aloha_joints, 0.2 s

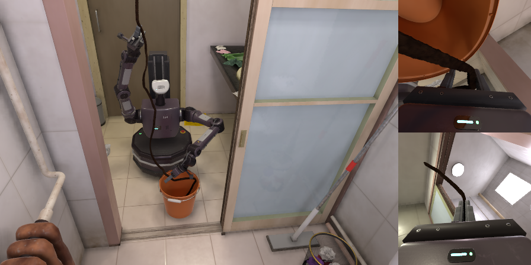R joints 154 8 -71 30 -22 -13 -40, 463 -81 1264, 65 24 72, 72 -49 -49, 4. L joints 101 39 -109 89 -37 32 29, 570 31 317, 6 -71 -71, 80 -39 45, 44. Torso joints 31. Camera 1818 22 1556, -82 13 -56, 13 99 4
[1.769, 0.687, -1.894, 1.547, -0.644, 0.554, 0.504, 0.40, 2.681, 0.134, -1.238, 0.522, -0.376, -0.224, -0.702, 0.03, 0.031]

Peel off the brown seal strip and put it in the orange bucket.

[1.769, 0.687, -1.894, 1.547, -0.644, 0.554, 0.504, 0.40, 2.679, 0.135, -1.238, 0.523, -0.373, -0.223, -0.702, 0.00, 0.031]
